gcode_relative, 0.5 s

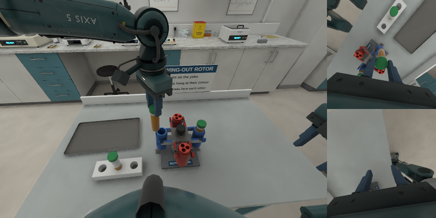R 240 -385 233, 0 0 -100, -100 -1 0, 53. L 396 2 270, 0 1 -100, 88 48 0, 33. Base. Camera 113 -6 521, 74 -5 -67, -7 -100 0

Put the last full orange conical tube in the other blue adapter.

T2 G91 G1 X4.6 Y-14.0 Z0.3 A0.0 B0.0 C0.0 S27.1
